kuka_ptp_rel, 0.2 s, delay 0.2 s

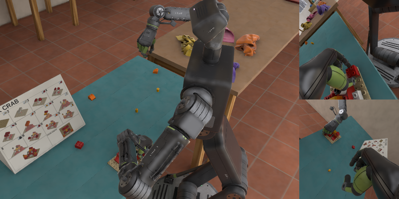R joints 68 88 -55 122 -60 73 137, 332 -289 335, 0 -1 -100, 26 97 -1, 14, tips 17 26 106, 17 67 108, 7 43 74, -10 40 66, -21 39 59. L joints 39 49 -82 116 80 -54 -62, 237 98 32, 0 -2 -100, 45 90 -2, 15, tips 15 -27 124, 16 -68 125, 7 -45 63, -10 -42 56, -22 -42 51. Torso joints 476. Base. Camera 29 981 1164, 17 -74 -65, -97 -25 4

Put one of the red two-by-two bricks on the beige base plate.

R: PTP_REL {A1 0.01, A2 -0.05, A3 0.00, A4 -0.04, A5 -0.02, A6 0.02, A7 0.02}
R: GRIP(14.3)
L: PTP_REL {A1 -0.64, A2 -0.47, A3 -0.26, A4 -1.40, A5 -0.08, A6 0.62, A7 -1.11}
L: GRIP(0.5)
L: SET_thumb({thumb_x 0.6, thumb_y -2.0, thumb_z -0.9})
L: SET_index({index_x 0.1, index_y 1.9, index_z -0.9})
